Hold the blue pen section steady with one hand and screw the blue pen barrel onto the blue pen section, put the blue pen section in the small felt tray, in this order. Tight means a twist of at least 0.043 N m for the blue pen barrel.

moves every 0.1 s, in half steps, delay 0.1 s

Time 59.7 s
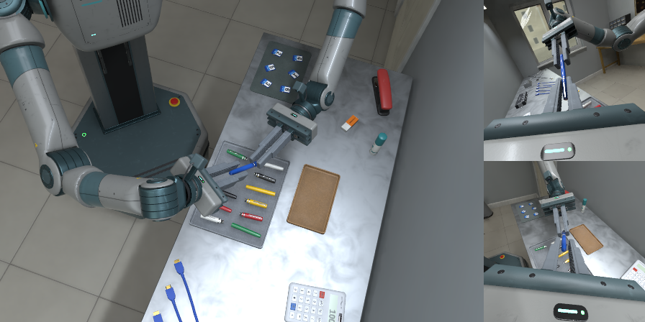C562 R515760382561558554570494428021e411766382 L524768391437502423425521562012e584723514

R497498502418424428500
R497498502418424428500
R496496500420424427500e502498499
R497496499421424428500
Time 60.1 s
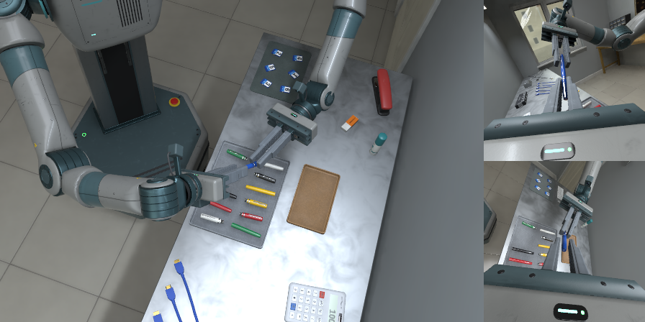C562 R514760382561558554576438480021e410766382 L524768391437502423425521562012e584723514

R498498501419424429500
R498498501418424428500
R497498502418424428500e503500501
R496498500420424427500
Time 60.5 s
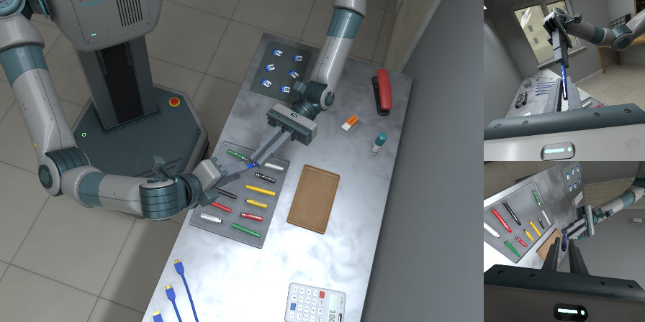C562 R515760382561558554539419543021e410765381 L524768391436502423425521562012e584723514

R497498502419424429500
R498498501419424429500
R498498501419424429500
R497498502420424427500e504502502
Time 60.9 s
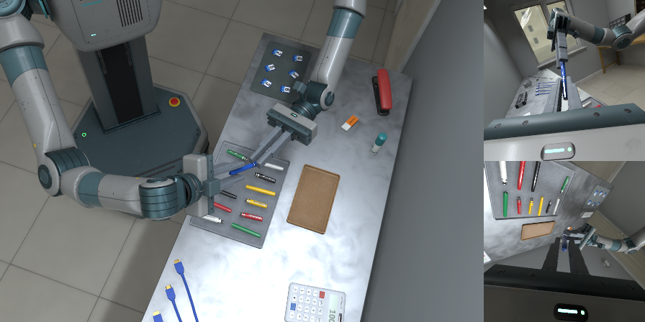C562 R515760382561558554480445581021e410765381 L524768391436502423425521562012e584723514

R497498502420422427500
R497498502418422428500
R498498501419424429500
R497498499419424429500
